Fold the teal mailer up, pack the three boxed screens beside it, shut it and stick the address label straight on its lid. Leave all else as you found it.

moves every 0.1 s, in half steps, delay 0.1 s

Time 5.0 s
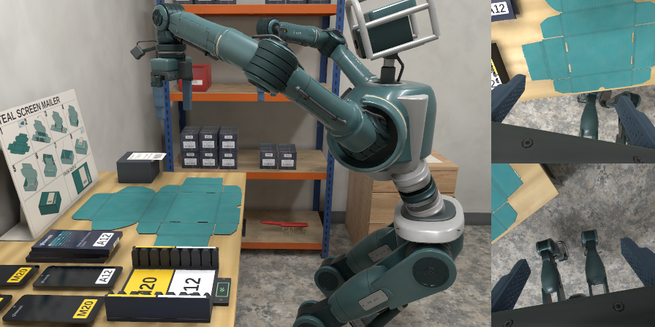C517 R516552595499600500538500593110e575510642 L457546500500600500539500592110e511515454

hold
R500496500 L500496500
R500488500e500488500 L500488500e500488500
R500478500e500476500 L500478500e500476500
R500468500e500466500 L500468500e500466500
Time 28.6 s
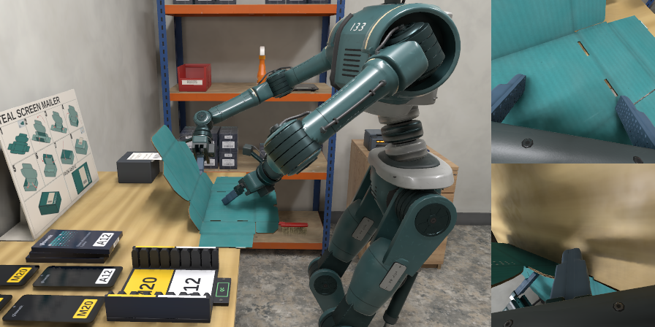C517 R463612563499571429501571571000e530544623 L492613536444565551566498575110e520551437

R560478487e534478547
R554474475e524476536
R545474461
R530480445
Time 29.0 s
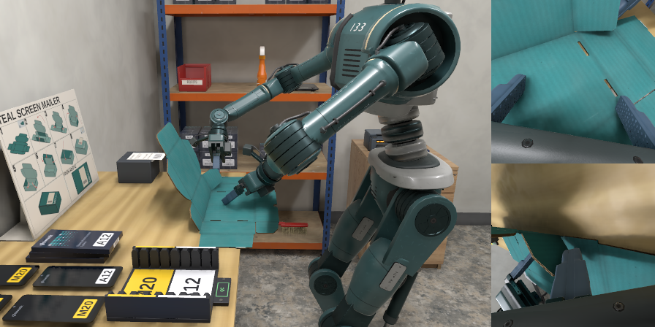C517 R476609560498571430501570571000e537540632 L492613536444565551566498575110e520551437

R514488436
R495498435
R479508437
R465520446
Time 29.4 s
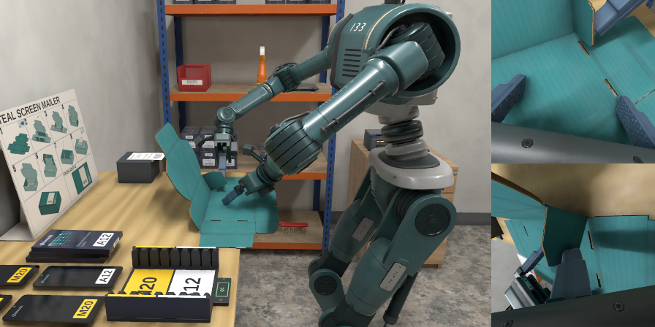C517 R479606545498571429501571571000e533541628 L493613536444565551566498575110e520551437

R463522460
R491502496e492498492
R522482534e521478537
R528478560e536476553
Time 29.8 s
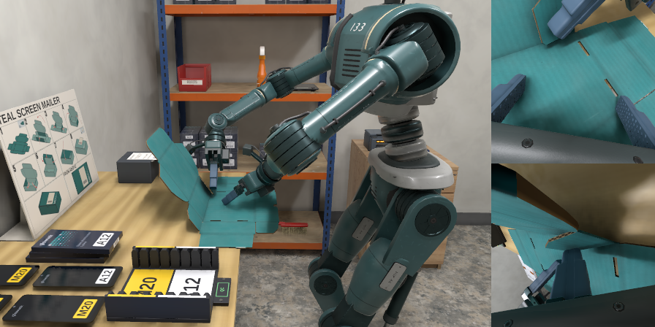C517 R475608540499571429501571571000e531541626 L492613535444565551566498575110e520551437

R518488569e537484545
R500502572e527492529
R488512569500498500500
R494506550500492511500 L503516497
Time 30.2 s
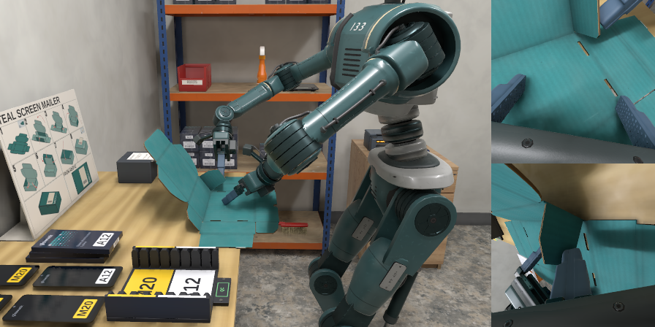C517 R478606553498571429501571571000e537539633 L493613536444565551566498575110e520551438

R507496529501488522500 L503510497
R514490519503484529500 L503506497
R514488517502484531500 L503500499
R516490518503484529500 L503496499
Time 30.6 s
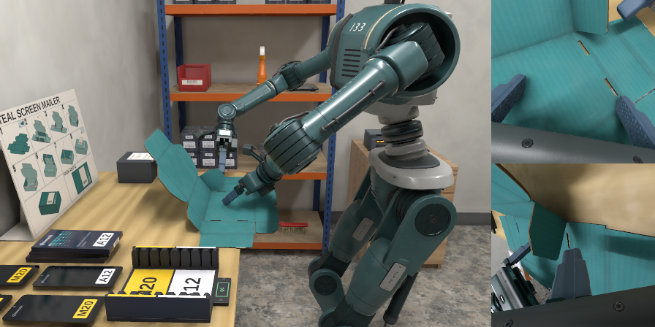C517 R479605562493571430482568571000e544538639 L493613535445566551566497575110e520550437

R516490518503484529500 L500490500
R516490518503484529500 L500486500
R517490516503484529500 L500488500501500498500
R526494509504482532500 L498494495498494490500
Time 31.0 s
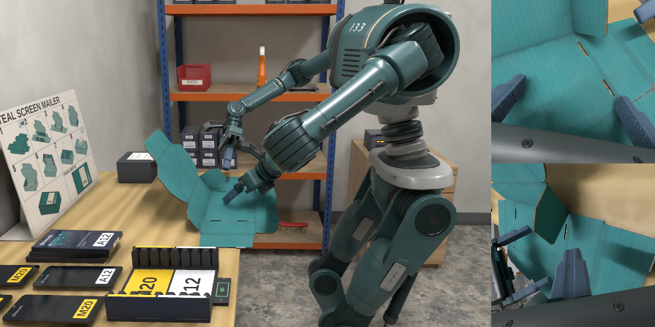C517 R483603566486570430462561569000e549536642 L493611535446567551566495575110e520549436

R539500501505482533500 L498500490492486483496
R545504496505484533500 L498502488489484480500e482480516
R545504496505484533500 L499502487490484478494e482478516
R545504496507482534500 L497504486490482478500e485482515
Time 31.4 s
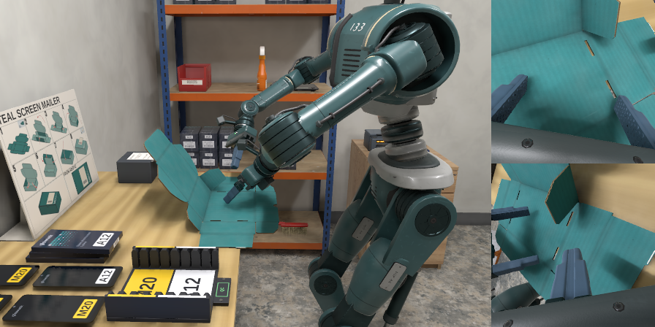C517 R490602566478568430440547565000e557534647 L493610534450574544559492581106e517546438

R545502496507482534500 L497504488489482480500
R545502496505484533500 L496502489491484481500
R545504496505484533500 L497502488491484481496
R543506492507484534500 L497502486489484480500
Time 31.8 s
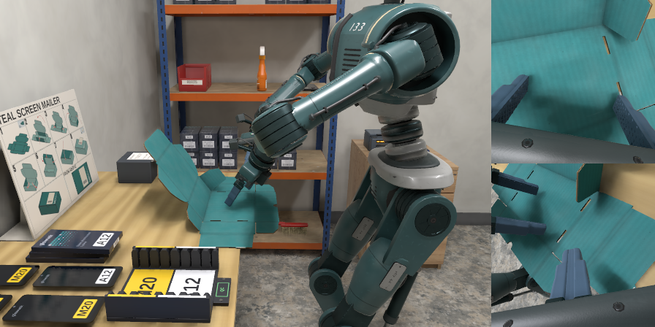C517 R500603566470565430422526558000e564531650 L492611531457584533546489588103e514543441

R540506489510484533500 L497500488489484480500
R536508483511484531500 L498502490491484481500
R531510479510486528500 L498504490493486482496
R531512474510486528500 L498502488493486482500
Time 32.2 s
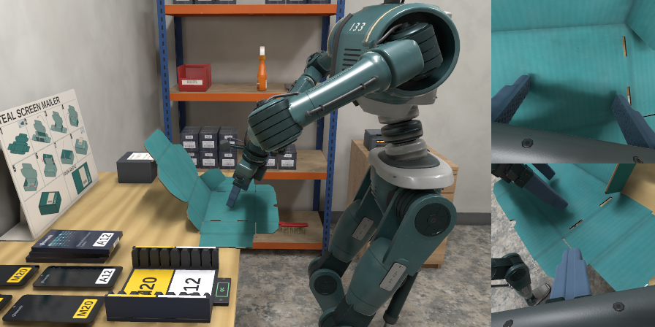C517 R509605563462561431412498547000e570531651 L491611528468593520532490594096e513541444

R531512474511486531500 L497502488491484481500e491488516
R533512475512486533500 L497500488489484480500
R533512475511486535500 L497502488489484480496
R533514473511486535500 L498502488489484480500
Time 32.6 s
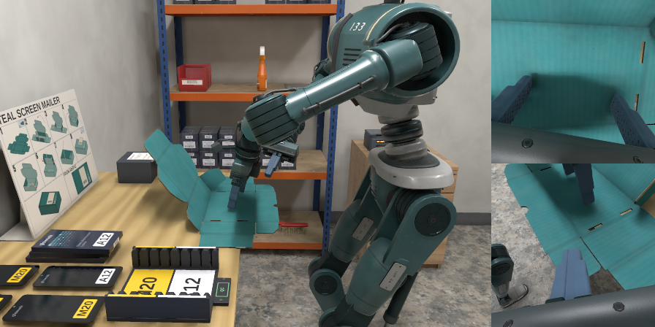C517 R517607557455557431411474537000e581540648 L491612525481598511519493598092e511539448

R533514473512486533500 L498502488491484481500
R534512476512486533500 L497502488491484481500
R533512475512484533500 L497502488490484478500
R522530470509488526500 L500506491494488484500
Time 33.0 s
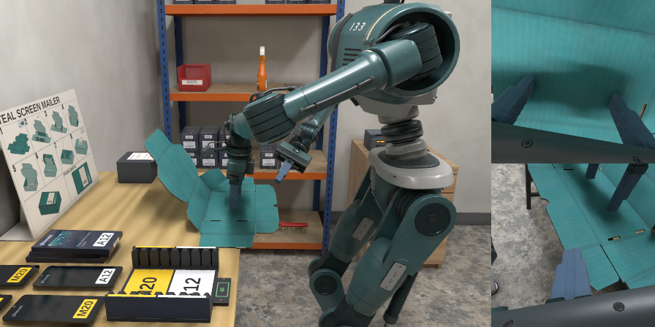C517 R523610552449551431416452526000e591547645 L490612523493600503508497600091e510539450

R504558465 L500514496496494494500
R480568461 L500520500
R455560459 L500520500
R459538469 L498514499
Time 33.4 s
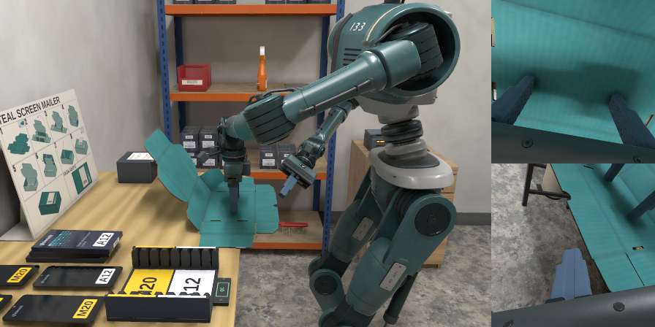C517 R522622544447548430421442520000e590561634 L490615522500600500502500600091e511541453

R481516488
R496504498 L499510497
hold
hold
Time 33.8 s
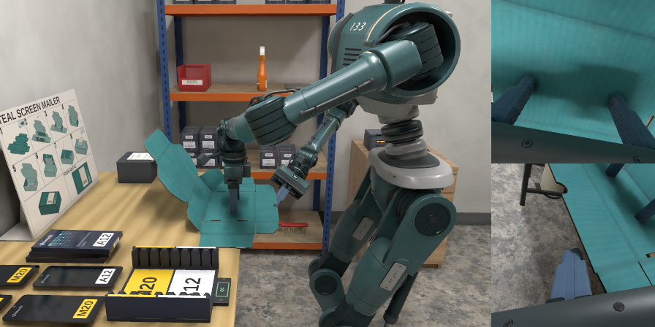C517 R519625541447548430421442520000e588563632 L490615522500600501502499600091e511541452

hold
hold
R499500502
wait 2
R500498500 L499510497
R499490502 L499516497
R497480501 L499520497
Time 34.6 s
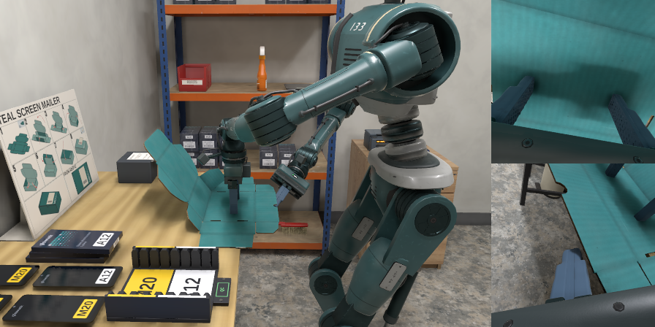C517 R519624541447548430421442520000e588563633 L490615522500600501502499600091e511541452

R495464502 L499522497
R491448505
R482440505
R475440502499502497500e488484517
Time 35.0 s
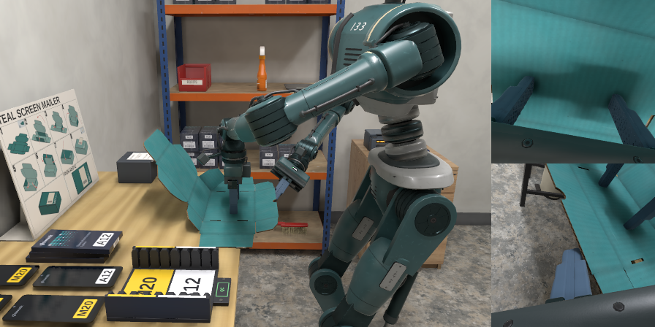C517 R518618541447548430421442520000e587560636 L490615522500600501502499600091e511541452

R469446495495508491500e487496505
R465456489489514484500
R458462491482518481500
R453472493479520478500
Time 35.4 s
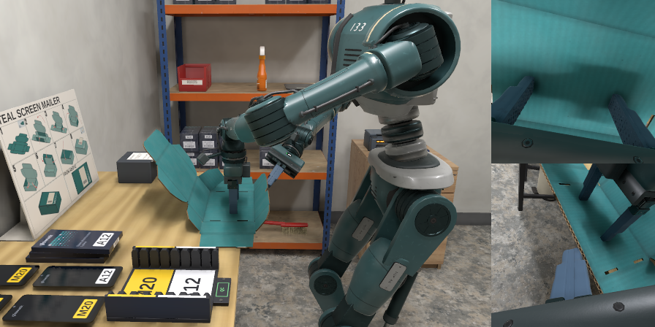C517 R512606541447550432418451528000e583559637 L490615522500600501502499600091e511541452

R449482497480522476500
R448494499480522476500
R447504501482522477500
R455510502482522477500
